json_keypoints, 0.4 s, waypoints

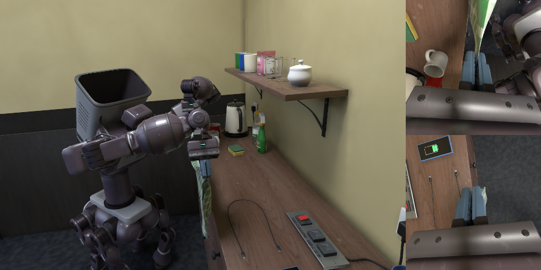R 908 -204 1124, 45 -44 -78, -70 -72 0, 3. L 489 223 1129, 2 1 -100, -72 -69 -2, 3. Camera 1368 -771 1509, -60 73 -33, 79 62 -6
{"right": {"points": [853.5, -151.7, 1217.4, 915.6, -196.3, 1124.2, 899.6, -212.7, 1124.2]}, "left": {"points": [487.2, 222.1, 1248.5, 480.8, 214.9, 1128.3, 497.3, 230.8, 1128.7]}}

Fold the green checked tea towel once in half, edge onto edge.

{"right": {"points": [841.0, -164.2, 1227.5, 903.7, -208.1, 1134.2, 885.6, -226.5, 1134.3]}, "left": {"points": [467.2, 200.6, 1260.5, 459.0, 192.4, 1140.4, 476.8, 209.8, 1140.6]}}
